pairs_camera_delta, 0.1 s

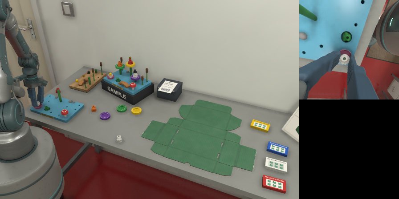R -617 23 1460, -5 88 46, -42 40 -81, 25. Base. Camera 901, -1 -82 -57

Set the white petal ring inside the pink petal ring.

position x=+0 y=+5 z=+3 grip=-5 | base forward=+0 left=+0 turn_left=+0.0
